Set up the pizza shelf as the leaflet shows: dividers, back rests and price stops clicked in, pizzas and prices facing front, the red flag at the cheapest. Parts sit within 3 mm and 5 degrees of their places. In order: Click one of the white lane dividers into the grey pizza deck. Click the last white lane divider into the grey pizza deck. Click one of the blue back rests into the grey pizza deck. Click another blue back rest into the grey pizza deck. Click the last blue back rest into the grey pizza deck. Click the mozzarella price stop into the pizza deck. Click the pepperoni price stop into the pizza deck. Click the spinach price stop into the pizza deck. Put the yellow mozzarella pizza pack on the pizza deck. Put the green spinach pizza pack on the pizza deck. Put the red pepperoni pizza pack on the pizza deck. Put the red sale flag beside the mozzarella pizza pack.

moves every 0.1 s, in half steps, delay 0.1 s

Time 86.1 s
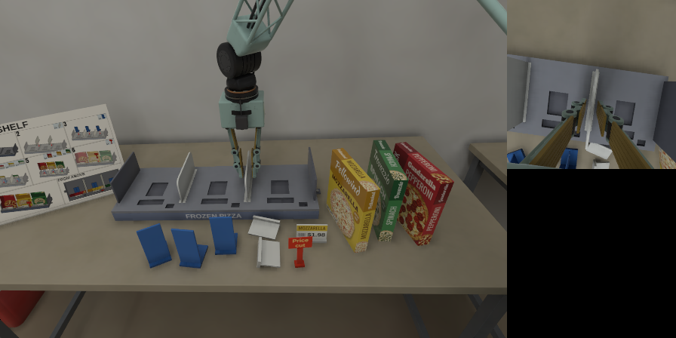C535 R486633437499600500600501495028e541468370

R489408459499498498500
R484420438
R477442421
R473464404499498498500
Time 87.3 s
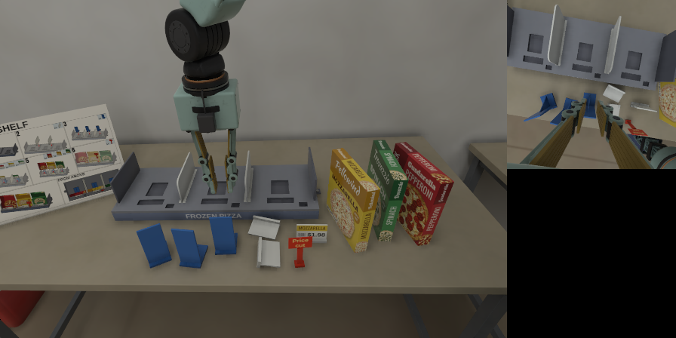C535 R472612388500600502600500498028e539446335

R497524492
R500512500
hold
hold
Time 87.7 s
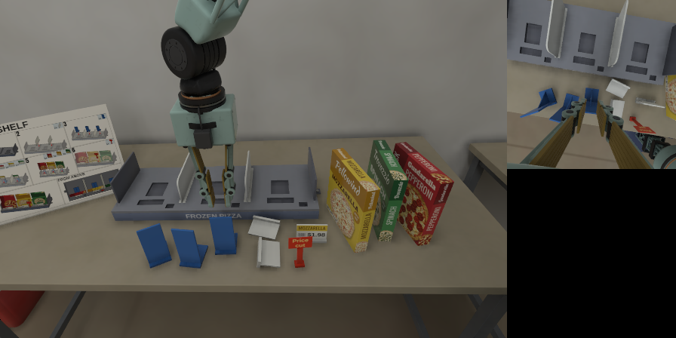C535 R471617384500600501600500498028e536448335

hold
R500512500
R498528501500498500500
R499554503
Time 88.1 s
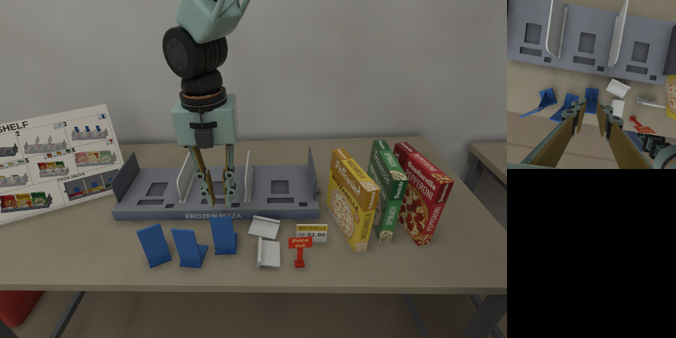C535 R471619384500600500600500498028e535449336

R501574502
R500594500
R499598498500500500500
R500588500
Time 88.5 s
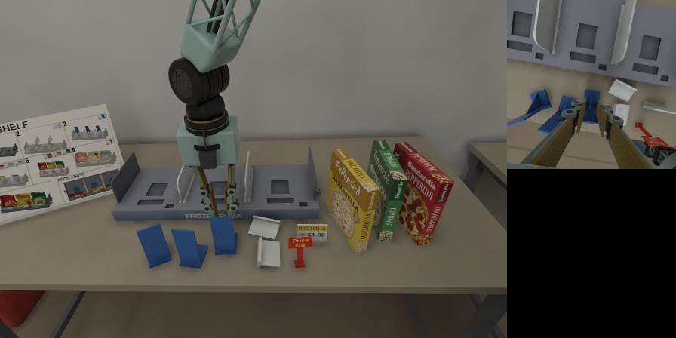C535 R471636384501600500600499499028e526459343

R500572500
R502550499
R500532500
R500514500
